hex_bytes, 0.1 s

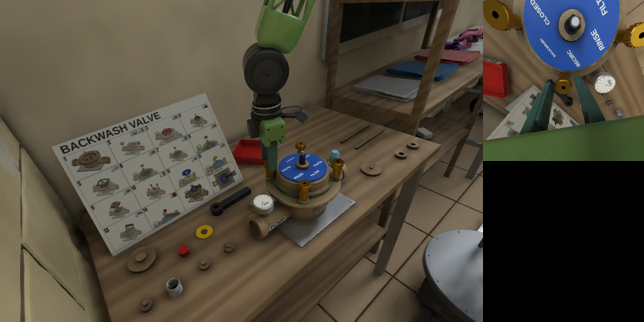R 31 387 529, 0 100 0, 23 0 -97, 39. Base. Camera 529, -6 57 82, 99 11 0

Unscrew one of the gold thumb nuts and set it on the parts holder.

7F3801804800800800E09800800800
